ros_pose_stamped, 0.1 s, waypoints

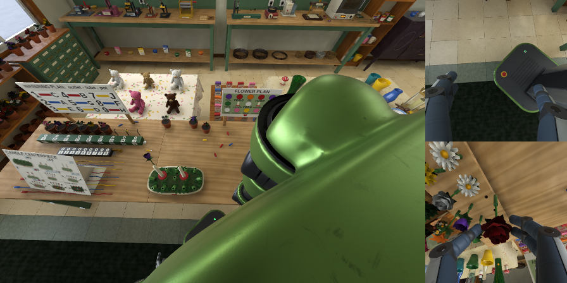R 138 -658 1063, 11 -25 -96, 91 41 0, 46, tips 0 -32 145, 12 30 147, -12 32 147. L 160 231 706, 30 -34 -89, -78 -62 -3, 126, tips 0 75 145, 12 -74 147, -12 -74 147. Base. Head -42 57. Camera 108 -55 1810, 39 -36 -85, -67 -75 1
right_pose: {position: {x: 0.1381, y: -0.6582, z: 1.0629}, orientation: {x: 0.537, y: 0.832, z: -0.077, w: 0.118}}
right_gripper: {position: 0.0461}
right_thumb: {thumb_x: 0.0000, thumb_y: -0.0318, thumb_z: 0.1452}
right_index: {index_x: 0.0115, index_y: 0.0305, index_z: 0.1468}
right_middle: {middle_x: -0.0115, middle_y: 0.0322, middle_z: 0.1467}
left_pose: {position: {x: 0.1596, y: 0.2306, z: 0.7056}, orientation: {x: 0.873, y: -0.427, z: 0.217, w: 0.090}}
left_gripper: {position: 0.1261}
left_thumb: {thumb_x: 0.0000, thumb_y: 0.0752, thumb_z: 0.1454}
left_index: {index_x: 0.0115, index_y: -0.0741, index_z: 0.1465}
left_middle: {middle_x: -0.0115, middle_y: -0.0741, middle_z: 0.1465}
base: {forward: 0.0000, left: 0.0000, turn_left: 0.000}
head: {pan: -0.729, tilt: 1.000}

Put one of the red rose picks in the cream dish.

right_pose: {position: {x: 0.1972, y: -0.5924, z: 1.0786}, orientation: {x: 0.456, y: 0.880, z: -0.054, w: 0.118}}
right_gripper: {position: 0.0314}
right_thumb: {thumb_x: 0.0000, thumb_y: -0.0232, thumb_z: 0.1435}
right_index: {index_x: 0.0115, index_y: 0.0236, index_z: 0.1458}
right_middle: {middle_x: -0.0115, middle_y: 0.0257, middle_z: 0.1456}
left_pose: {position: {x: 0.1596, y: 0.2313, z: 0.7053}, orientation: {x: 0.872, y: -0.428, z: 0.218, w: 0.091}}
base: {forward: -0.0004, left: -0.0003, turn_left: 0.000}
head: {pan: -0.722, tilt: 1.000}
